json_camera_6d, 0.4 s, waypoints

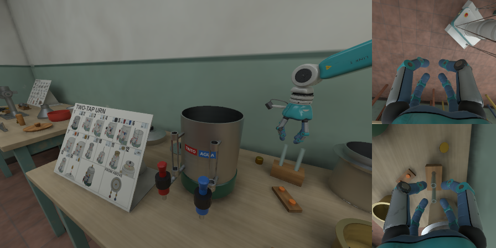R 381 48 511, 0 94 35, 99 -3 11, 41, tips 0 -27 123, 27 0 123, 0 27 123, -27 0 123. L -446 72 -9, 1 94 35, 91 -16 39, 30, tips 0 22 123, 22 0 123, 0 -22 123, -22 0 123. Base. Camera 396, 0 -93 -35
{"right": {"position": [0.381, 0.048, 0.511], "rotation": [-0.111, -0.348, 0.931, 0.994, -0.035, 0.106], "gripper": 0.041, "thumb": [0.000, -0.027, 0.123], "index": [0.027, 0.000, 0.123], "middle": [0.000, 0.027, 0.123], "ring": [-0.027, 0.000, 0.123]}, "left": {"position": [-0.446, 0.072, -0.009], "rotation": [-0.422, -0.318, 0.849, 0.906, -0.156, 0.393], "gripper": 0.030, "thumb": [0.000, 0.022, 0.123], "index": [0.022, 0.000, 0.123], "middle": [0.000, -0.022, 0.123], "ring": [-0.022, 0.000, 0.123]}, "base": [0.000, 0.000, 0.000]}

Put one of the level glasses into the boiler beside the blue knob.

{"right": {"position": [0.378, 0.064, 0.519], "rotation": [-0.111, -0.348, 0.931, 0.994, -0.027, 0.109], "gripper": 0.032, "thumb": [0.000, -0.022, 0.123], "index": [0.023, 0.000, 0.123], "middle": [0.000, 0.023, 0.123], "ring": [-0.023, 0.000, 0.123]}, "left": {"position": [-0.446, 0.072, -0.009], "rotation": [-0.422, -0.318, 0.849, 0.907, -0.156, 0.392], "gripper": 0.030, "thumb": [0.000, 0.022, 0.123], "index": [0.022, 0.000, 0.123], "middle": [0.000, -0.022, 0.123], "ring": [-0.022, 0.000, 0.123]}, "base": [0.000, 0.000, 0.000]}
